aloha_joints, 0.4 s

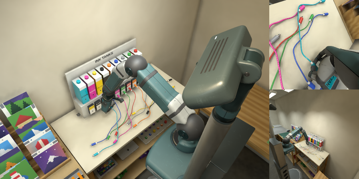R joints -1 57 94 16 -88, 605 -23 48, 17 -60 -78, 14 80 -58, 0, tips 17 35 106, 19 56 108, 7 45 63. Torso joints 788. Base. Camera -111 531 1197, 46 -50 -74, -73 -68 1
[-0.018, 0.997, 1.645, 0.277, -1.544, 0.00, 0.017, 0.035, 0.106, 0.019, 0.056, 0.108, 0.007, 0.045, 0.063, 0.788, 0.000, 0.000, 0.000]

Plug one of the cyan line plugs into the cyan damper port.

[-0.027, 1.052, 1.533, 0.358, -1.630, 0.00, 0.020, 0.057, 0.093, 0.025, 0.033, 0.087, 0.007, 0.045, 0.062, 0.788, 0.000, 0.000, 0.000]
